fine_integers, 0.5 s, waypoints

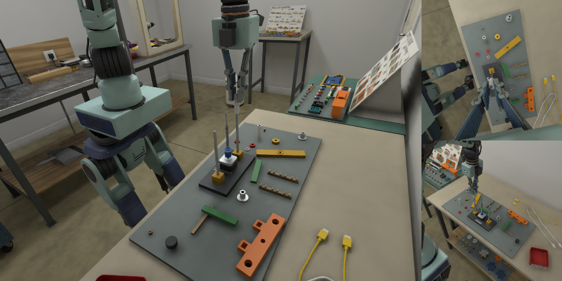R 443 56 240, 0 0 -100, 100 0 0, 13. Base. Camera 714 -480 475, -48 70 -53, 85 53 -7
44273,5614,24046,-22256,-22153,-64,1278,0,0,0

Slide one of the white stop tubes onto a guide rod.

44310,5587,15739,-22404,-22089,-9,0,-12,-7,-1
